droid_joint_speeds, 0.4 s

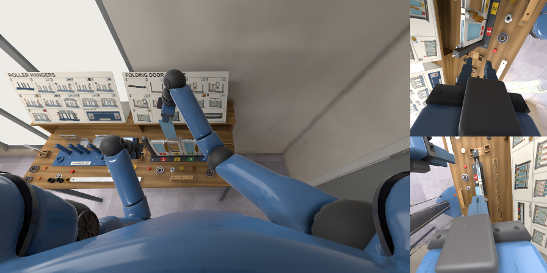R joints -35 43 83 19 -113 -46, 531 185 418, 0 36 -93, 100 1 0, 3. L joints 22 -4 130 9 -104 -108, 434 325 293, 39 0 -92, -92 -1 -39, 30. Torso joints 845. Base. Head 0 58. Camera 99 2 956, 53 0 -85, 0 -100 0

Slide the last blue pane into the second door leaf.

[-0.02, 0.03, -0.11, -0.02, 0.07, -0.01, 1.00, 0.01, 0.00, 0.00, 0.01, 0.00, -0.01, 0.68, 0.000, 0.000, 0.000, 0.000, 0.00, 0.00]
